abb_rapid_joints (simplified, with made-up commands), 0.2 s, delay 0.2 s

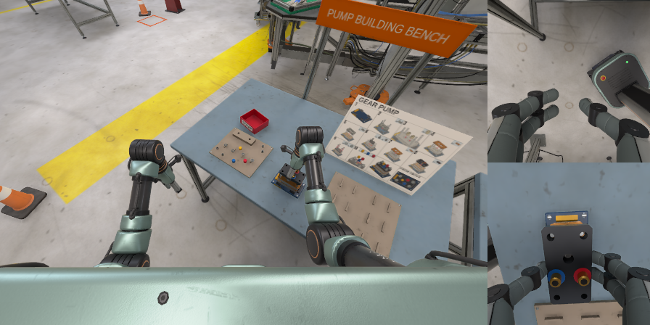R joints 20 -4 84 -4 -103 36, 523 -213 96, 0 0 -100, 81 -59 1, 49, tips 0 -33 145, 12 33 146, -12 33 146. L joints 7 9 105 9 -112 53, 445 279 122, 0 0 -100, -63 -77 0, 25, tips 0 22 145, 12 -21 147, -12 -20 147. Torso joints 886. Base. Head 0 56. Camera 125 0 777, 55 0 -83, 0 -100 0
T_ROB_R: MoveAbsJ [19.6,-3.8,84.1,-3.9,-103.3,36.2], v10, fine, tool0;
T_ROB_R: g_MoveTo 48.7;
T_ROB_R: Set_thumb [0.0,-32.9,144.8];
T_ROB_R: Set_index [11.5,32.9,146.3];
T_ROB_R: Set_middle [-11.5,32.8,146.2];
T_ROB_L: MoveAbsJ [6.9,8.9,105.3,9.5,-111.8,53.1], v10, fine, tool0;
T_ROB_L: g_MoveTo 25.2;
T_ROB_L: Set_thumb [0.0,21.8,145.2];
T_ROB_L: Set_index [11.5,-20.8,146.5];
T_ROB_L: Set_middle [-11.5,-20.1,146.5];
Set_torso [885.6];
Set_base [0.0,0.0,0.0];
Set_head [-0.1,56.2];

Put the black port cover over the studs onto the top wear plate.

T_ROB_R: MoveAbsJ [19.2,-3.8,83.2,-4.0,-101.8,36.3], v30, fine, tool0;
T_ROB_R: g_MoveTo 33.8;
T_ROB_R: Set_thumb [0.0,-0.1,132.8];
T_ROB_R: Set_index [11.5,6.0,138.3];
T_ROB_R: Set_middle [-11.5,6.0,138.2];
T_ROB_L: g_MoveTo 25.4;
T_ROB_L: Set_thumb [0.0,22.1,145.2];
T_ROB_L: Set_index [11.5,-20.4,146.8];
T_ROB_L: Set_middle [-11.5,-20.5,146.6];
Set_head [0.1,56.2];
